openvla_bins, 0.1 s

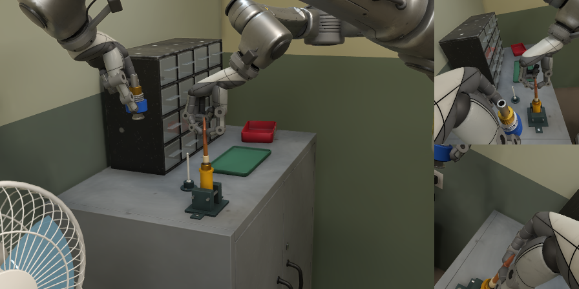R -26 -21 1077, -10 99 13, -92 -14 36, 0, tips 18 39 123, 19 61 124, 6 47 80, -11 44 71. L -145 -76 925, 41 87 26, -3 30 -95, 19, tips 15 -27 134, 17 -74 135, 7 -49 68, -11 -47 60. Base. Camera 1364, -2 -95 -30

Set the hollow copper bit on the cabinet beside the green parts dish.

128 123 127 128 128 128 0 128 129 127 128 127 127 128 128 127 128 128 128 128 128 128 128 128 128 10 128 128 128 128 128 128 128 128 128 128 128 128 128 128 128
